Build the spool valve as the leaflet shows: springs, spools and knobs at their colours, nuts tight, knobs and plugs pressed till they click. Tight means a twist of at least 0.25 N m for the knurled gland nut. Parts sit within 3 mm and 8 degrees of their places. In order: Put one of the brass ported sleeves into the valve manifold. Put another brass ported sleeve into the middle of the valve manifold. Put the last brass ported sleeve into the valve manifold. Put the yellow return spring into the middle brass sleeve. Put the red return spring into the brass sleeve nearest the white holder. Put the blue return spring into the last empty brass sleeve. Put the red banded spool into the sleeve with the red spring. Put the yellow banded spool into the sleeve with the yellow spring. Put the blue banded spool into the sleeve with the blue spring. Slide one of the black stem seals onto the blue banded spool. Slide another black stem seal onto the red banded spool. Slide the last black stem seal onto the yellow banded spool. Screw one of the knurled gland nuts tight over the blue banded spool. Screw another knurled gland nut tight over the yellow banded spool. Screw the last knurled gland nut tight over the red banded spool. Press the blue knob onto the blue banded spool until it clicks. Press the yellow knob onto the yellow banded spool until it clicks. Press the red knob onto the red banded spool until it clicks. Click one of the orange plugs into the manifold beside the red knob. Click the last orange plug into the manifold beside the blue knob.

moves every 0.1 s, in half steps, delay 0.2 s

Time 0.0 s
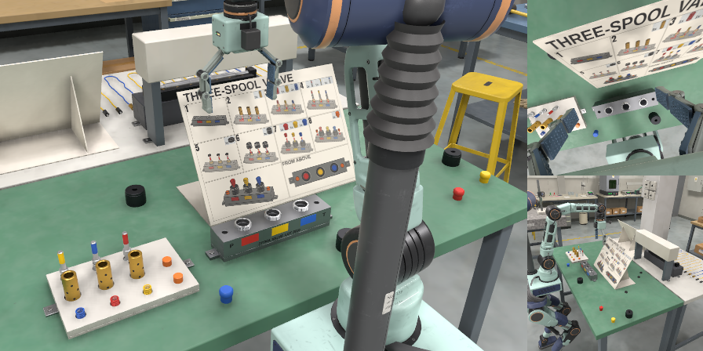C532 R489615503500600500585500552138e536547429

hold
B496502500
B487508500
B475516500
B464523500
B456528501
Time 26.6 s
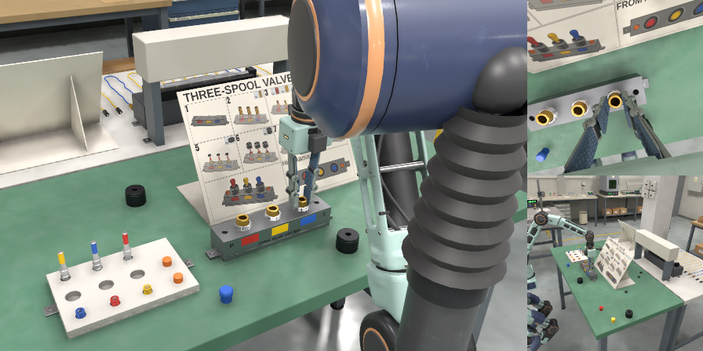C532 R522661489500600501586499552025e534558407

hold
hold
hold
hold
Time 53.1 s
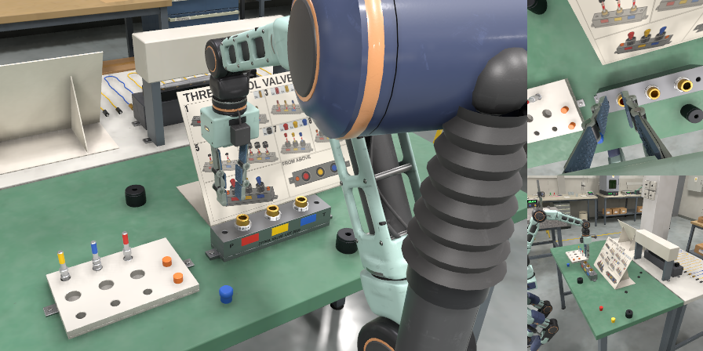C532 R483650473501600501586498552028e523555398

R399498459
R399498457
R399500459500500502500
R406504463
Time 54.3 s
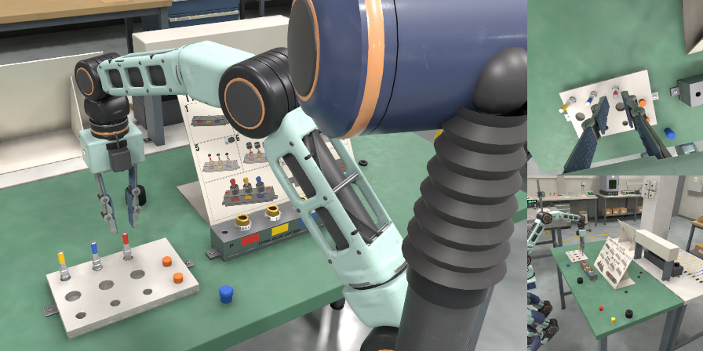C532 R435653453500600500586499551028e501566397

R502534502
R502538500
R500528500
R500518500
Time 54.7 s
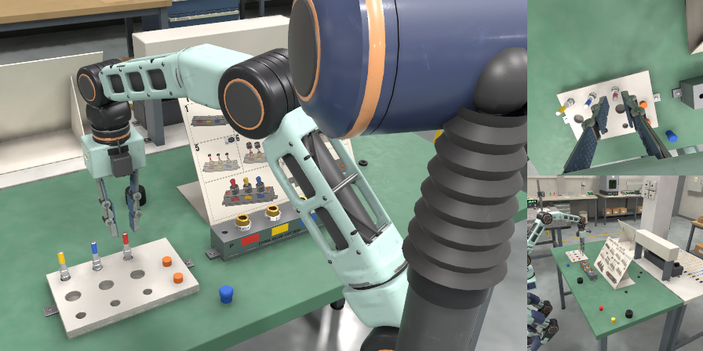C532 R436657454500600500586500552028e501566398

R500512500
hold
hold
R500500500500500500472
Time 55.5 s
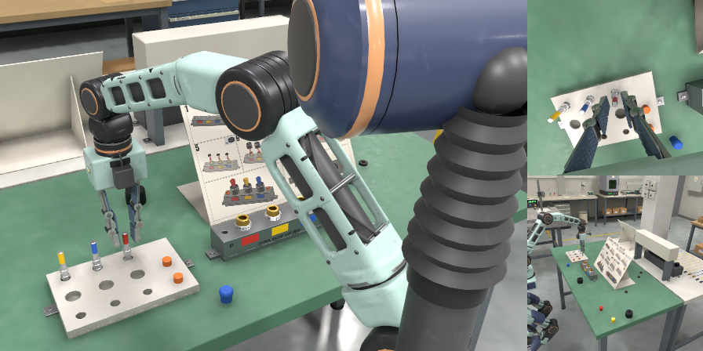C532 R436662454500600500586500552021e500567398

hold
hold
hold
R500482500
R502462500
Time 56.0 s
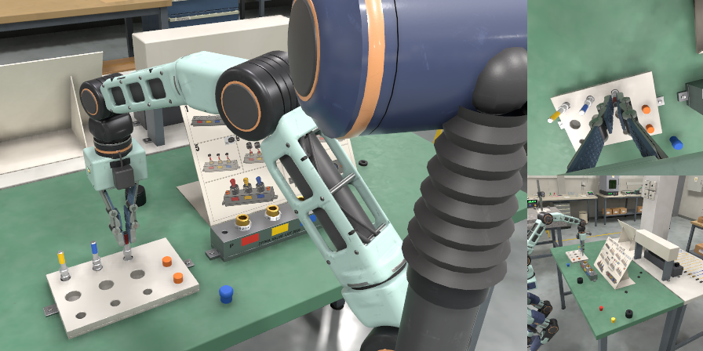C532 R436662454500600500586500552009e500567398

R510440502
R523434507
R548444515
R573460520
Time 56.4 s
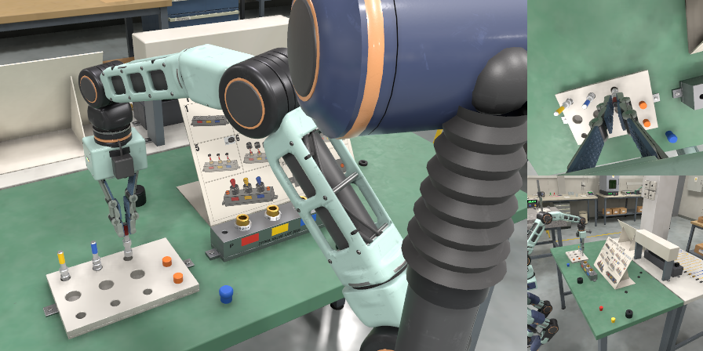C532 R436654454500600500586500552009e502565397

R590474526
R596480530
R600482530
R600482529
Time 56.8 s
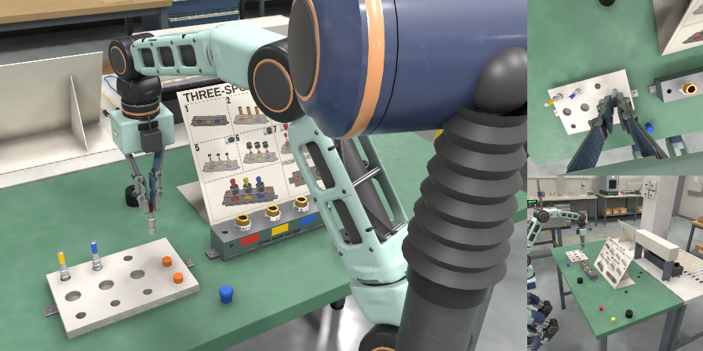C532 R451645458500600501586500551009e511559395

R600482529
R600482530500500498500
R592488529
R583496525
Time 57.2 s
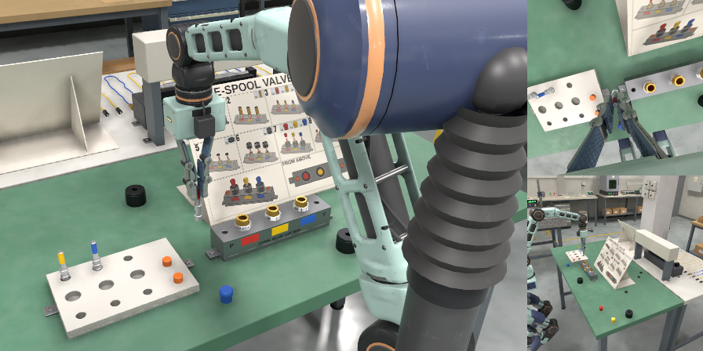C532 R473641465499600500586500551009e522554393

R558508517
R531514509
R511510505
hold
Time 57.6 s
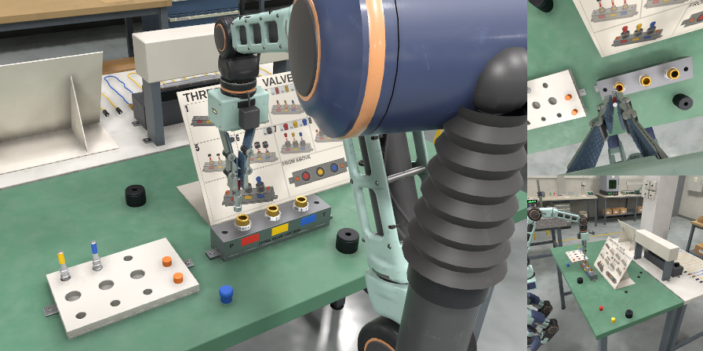C532 R491641470500600500586500551009e529552392

R500500500
hold
R500502500
R500508500502500500500
R500518502504500501500
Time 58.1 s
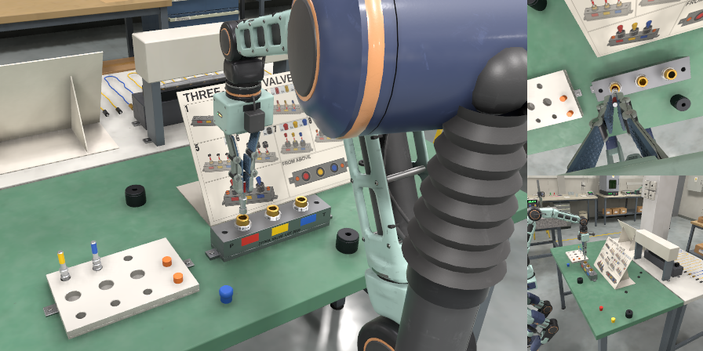C532 R492642470500600500586500552009e528552392

R500520502
R500522500
R500534500
R500546500
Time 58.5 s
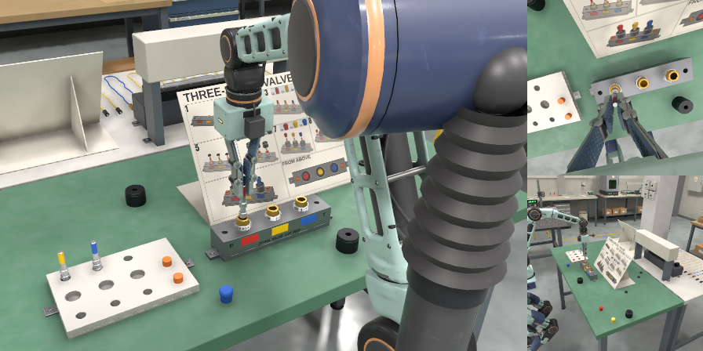C532 R491645471500600502586499552009e528552392

R500540500
R500526500
R500510500
hold
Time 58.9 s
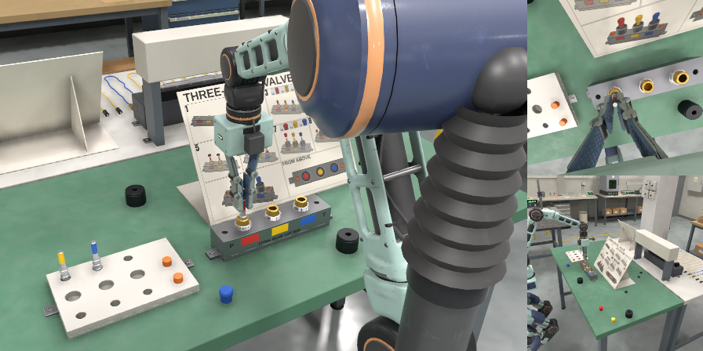C532 R491654471500600502586499552009e527553395

hold
R500502500500500500513
hold
hold
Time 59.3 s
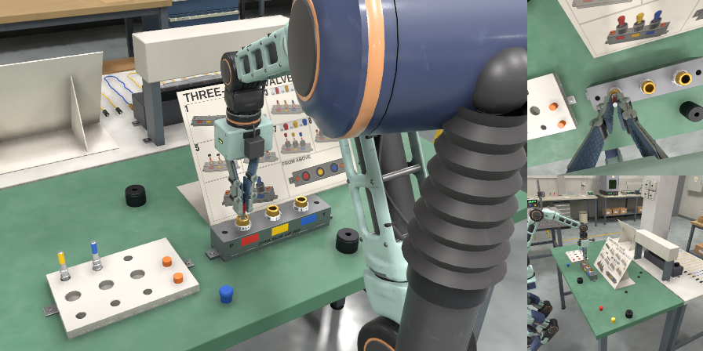C532 R491654471500600502586499552009e527553395

hold
hold
hold
R498480500
R496462499
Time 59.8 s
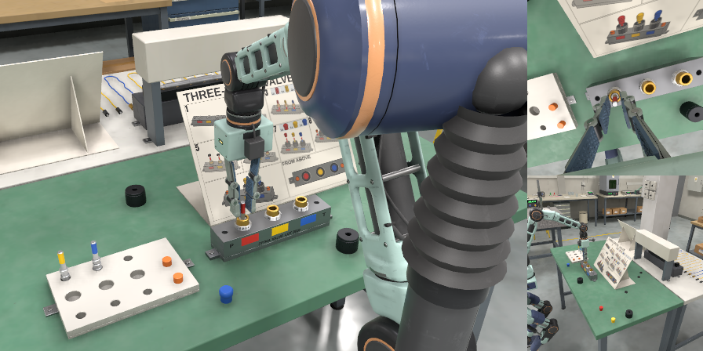C532 R491655471500600502586499552022e527553395

R481454492
R463456483
R436474473
R413492466498500500506
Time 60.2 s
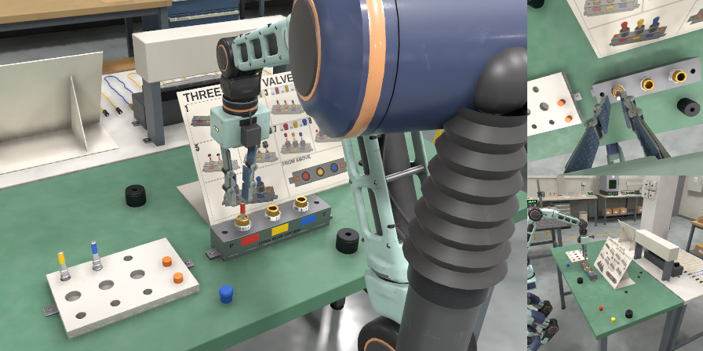C532 R489647470500600502586499552022e528552393

R400506461
R400508461
R400508459
R400506461
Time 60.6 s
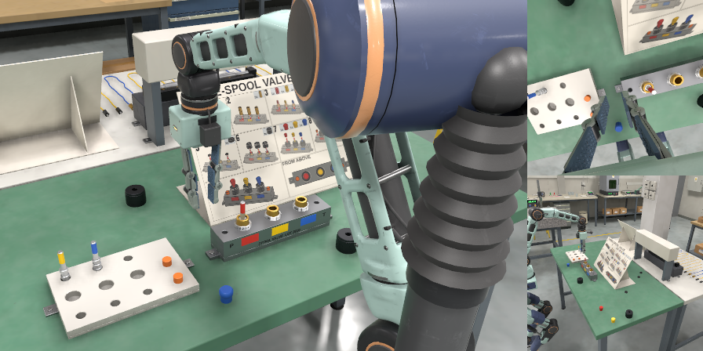C532 R470645462500600501586499552028e522553392

R400506461
R400506459498500502500
R400508459
R400508461
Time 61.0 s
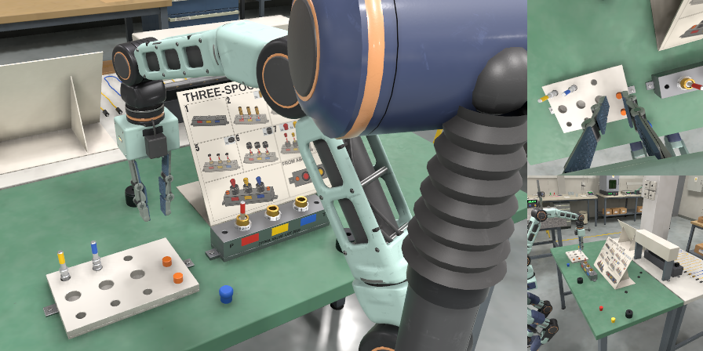C532 R448646453501600501586499552028e512558393

R400508461
R402508462
R408512463
R416516465
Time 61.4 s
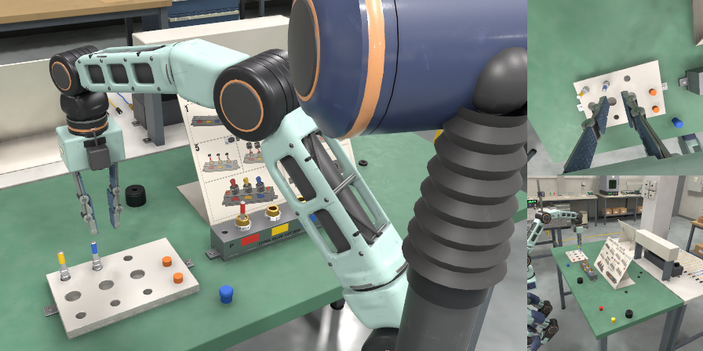C532 R426648445501600501586499551028e500566395

R440520476
R466522488
R488512497
R497504497
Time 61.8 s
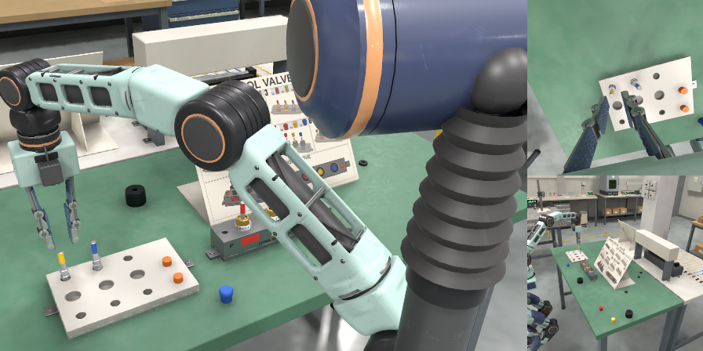C532 R411652438501600501586499552028e488576395

hold
hold
R500518502
R500534502
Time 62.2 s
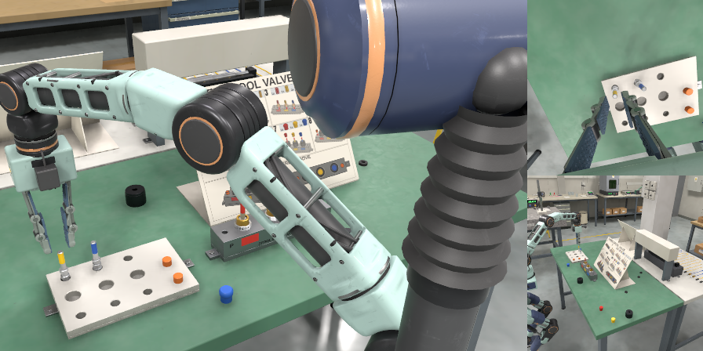C532 R410653438500600501586500552028e487577395

R500538502
R500528502
R500520500
R500512500
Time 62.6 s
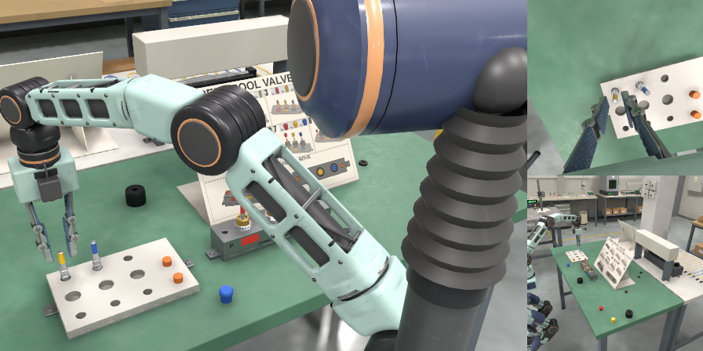C532 R410659438500600501586500552028e486578395

hold
hold
R500500500498500500472
hold
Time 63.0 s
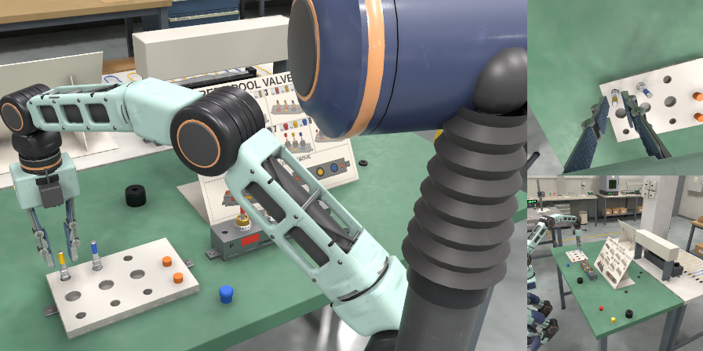C532 R410661438500600501586500552028e486578396

R500502500500500500500
hold
hold
hold
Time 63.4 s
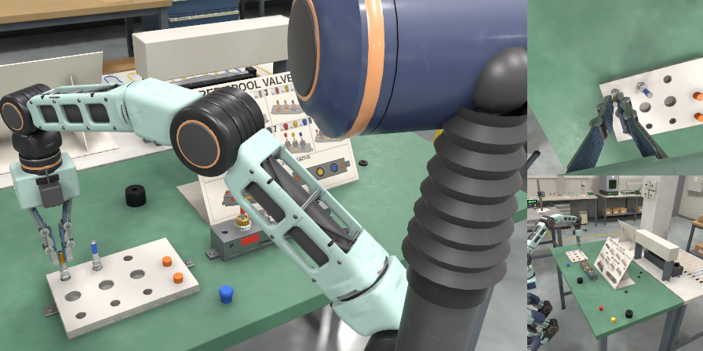C532 R410662438500600500586500552009e486578396

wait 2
R500482500
R502460502
R509432504
R523418509
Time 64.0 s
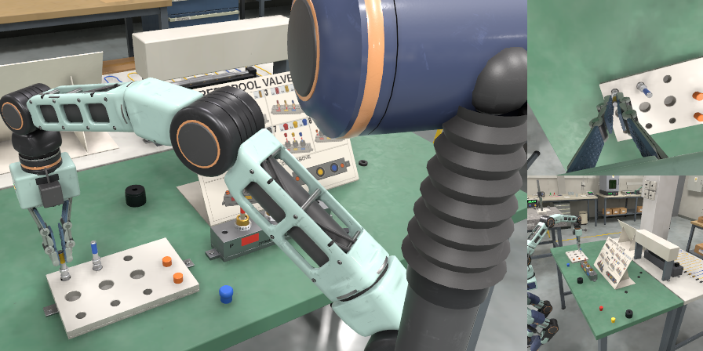C532 R410660438500600500586500552009e486578396

R545418518
R566430527
R580452534
R590470538
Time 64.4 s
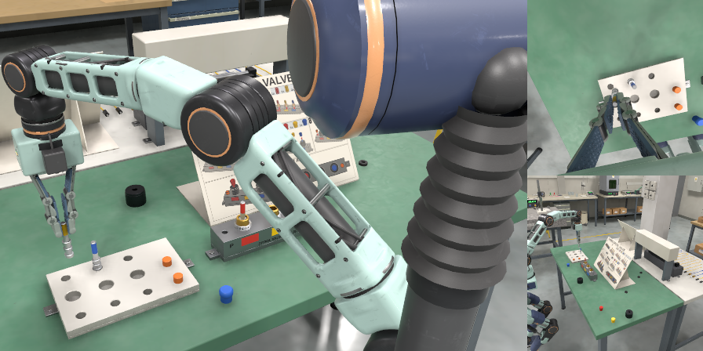C532 R415644440500600500586500552009e491573395

R597482542
R601486543
R601490543
R603490543
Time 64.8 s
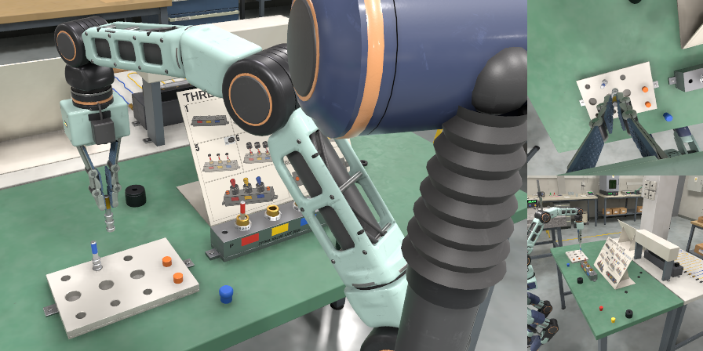C532 R434637449499600500586501552009e504563395

R599488543
R599488543
R601488543
R603488543
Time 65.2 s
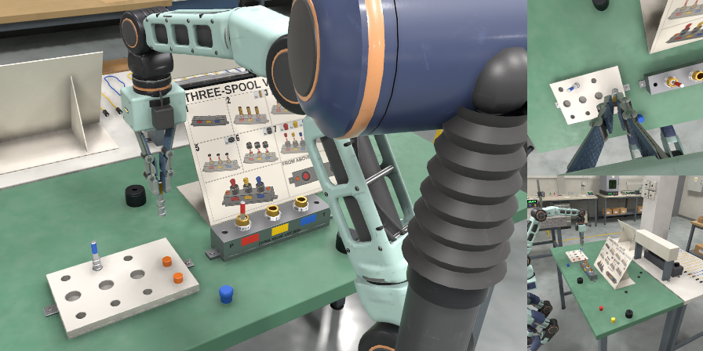C532 R459634459499600500586501552009e519555393

R599490543
R599492543
R601500543
R598510540
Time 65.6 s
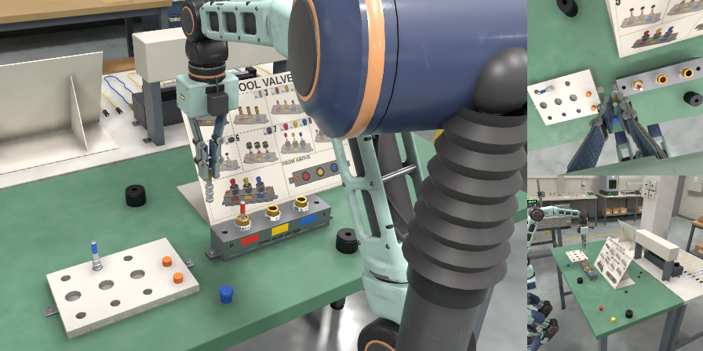C532 R478632468499600500586501552009e525553393

R590526538
R577540533
R552542522
R528532512502500498500
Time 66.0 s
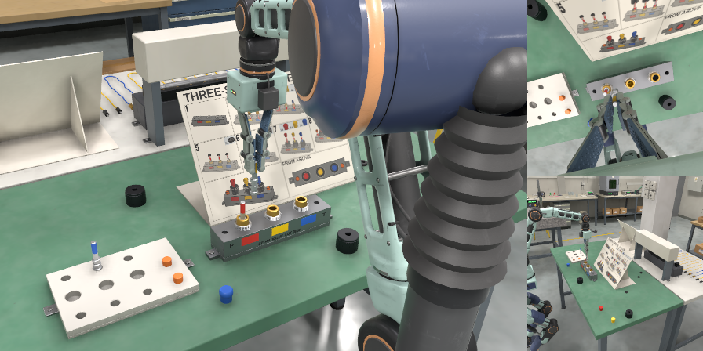C532 R499634477499600500586501552009e531552395

R509516504
R502506500
hold
hold
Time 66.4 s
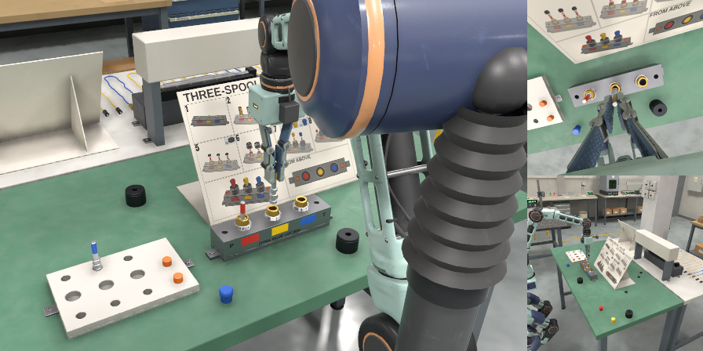C532 R507641480500600500586500552009e532553397

R500508500
R498516500e492502500
R498520500
R500522500
R502534500
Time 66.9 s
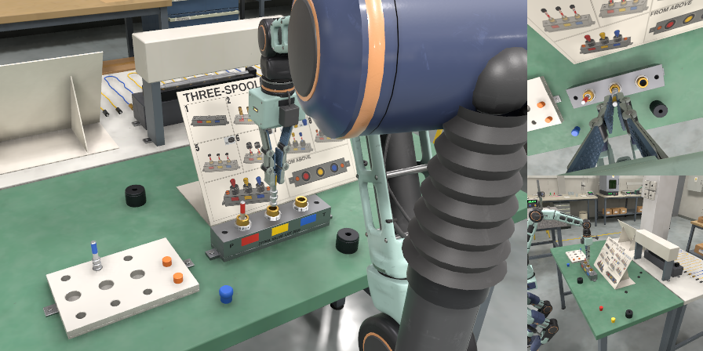C532 R507643480500600500586500552009e532553397

R500544500
R500538500
R500526500
hold
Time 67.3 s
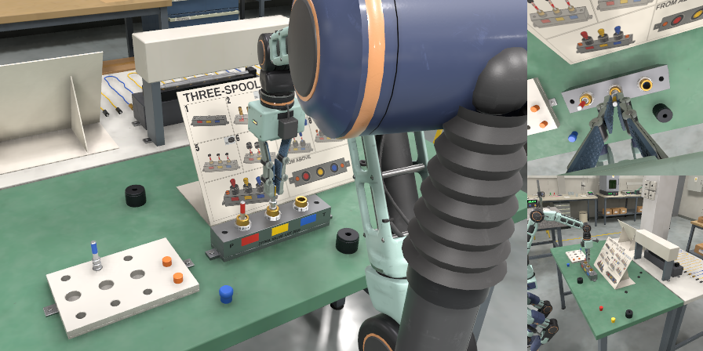C532 R507651480500600500586500552009e530554399

R500504500
hold
hold
R500500500500500500513
hold
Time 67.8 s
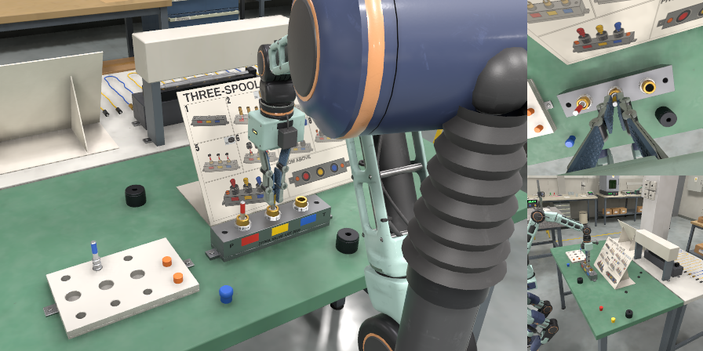C532 R507654480500600500586500552009e530554400

hold
hold
hold
hold
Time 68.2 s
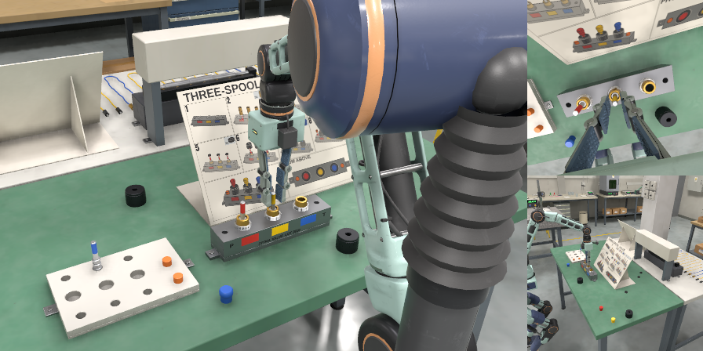C532 R507654480500600500586500552022e530554400

R500480500
R497462497
R479452491
R458456485
R432474473
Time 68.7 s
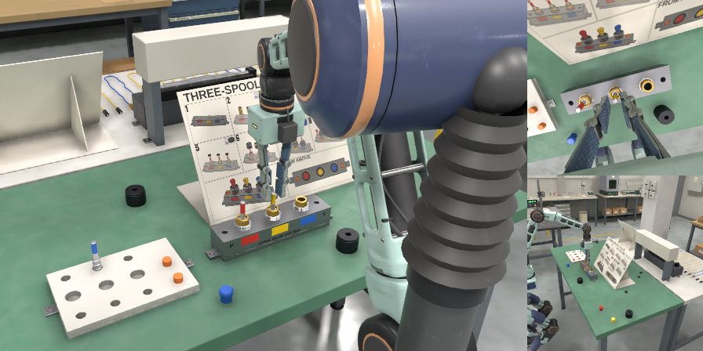C532 R506649479500600500586500551022e531553397

R410494463500500500506
R398504461
R398508461
R397508458
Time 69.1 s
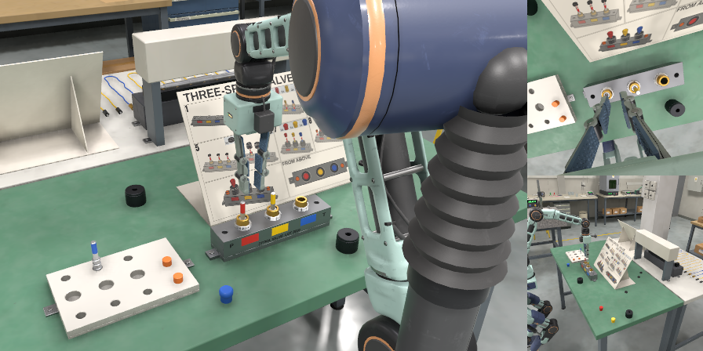C532 R493644474500600501586500552024e528553395

R399506459500500502500
R399508459
R399508459
R399508459
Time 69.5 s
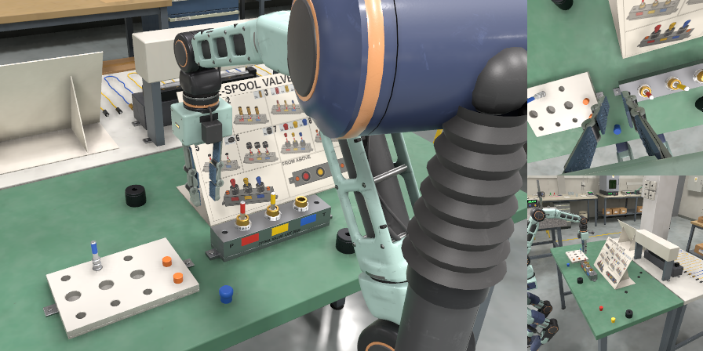C532 R470645465500600501586499551028e520555395

R397508458
R398508461
R398510461
R404512460
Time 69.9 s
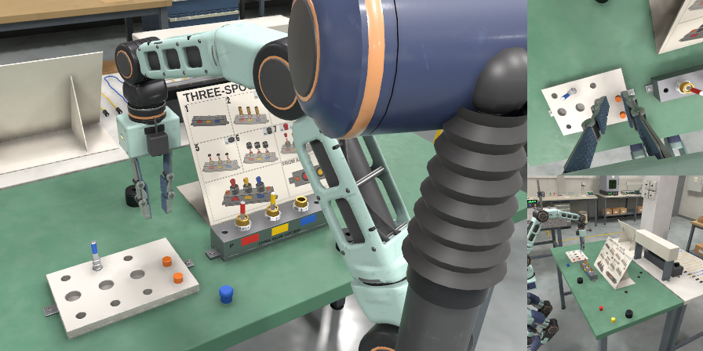C532 R448647456500600501586499551028e510560395

R414516464
R440520476
R466522488
R485514495
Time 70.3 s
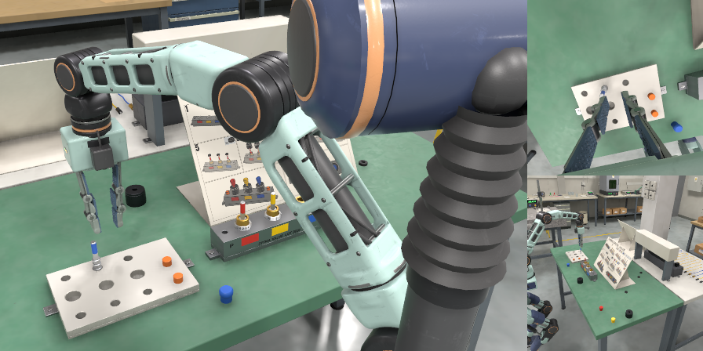C532 R427650448500600501586499551028e498568396

hold
hold
R502500502498500500500
hold
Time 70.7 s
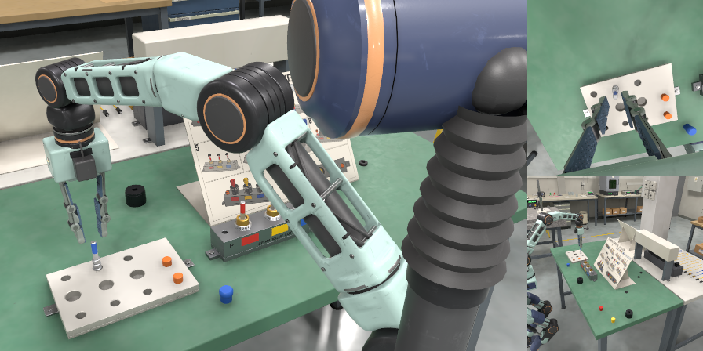C532 R423653446500600501586500551028e495570396

hold
R500516498
R500534498
R500538500
